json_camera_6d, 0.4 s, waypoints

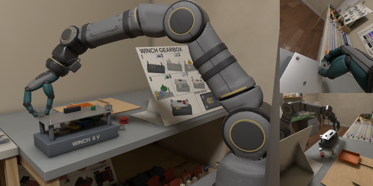R -270 51 689, 2 98 21, -95 9 -31, 15, tips 12 25 104, 20 54 105, 5 52 105. Base. Camera 290, -1 -98 -20
{"arm": {"position": [-0.270, 0.051, 0.689], "rotation": [0.321, 0.189, -0.928, -0.947, 0.086, -0.310], "gripper": 0.015, "thumb": [0.012, 0.025, 0.104], "index": [0.020, 0.054, 0.105], "middle": [0.005, 0.052, 0.105]}, "base": [0.000, 0.000, 0.000]}

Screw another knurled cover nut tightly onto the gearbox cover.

{"arm": {"position": [-0.269, 0.051, 0.689], "rotation": [-0.635, 0.169, -0.753, -0.772, -0.116, 0.625], "gripper": 0.000, "thumb": [0.014, 0.040, 0.100], "index": [0.019, 0.047, 0.103], "middle": [0.005, 0.044, 0.102]}, "base": [0.000, 0.000, 0.000]}
